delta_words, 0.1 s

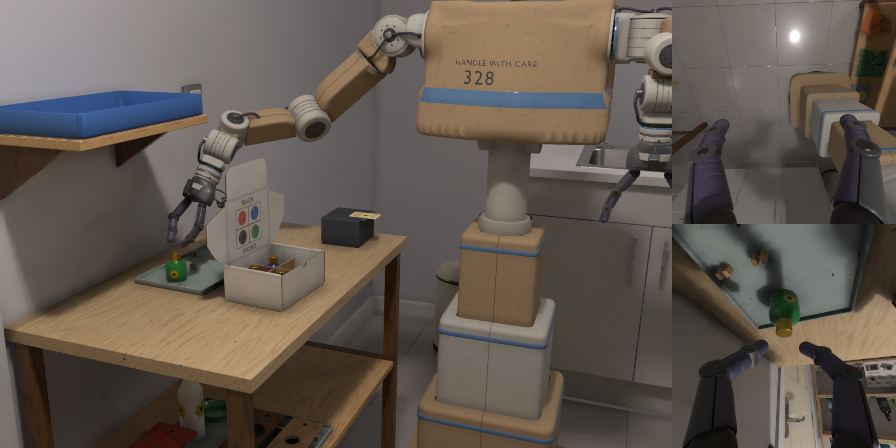R -358 474 1553, -39 83 -39, 71 0 -71, 35, tips 0 -26 146, 0 26 146. L 587 357 1301, 0 100 0, -93 0 37, 126, tips 0 75 146, 0 -74 147. Base. Camera 574, 0 27 96, 100 0 0

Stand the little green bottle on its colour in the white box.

R down 2t500500500i500500500 L right 0 tipaway 0 B500500500
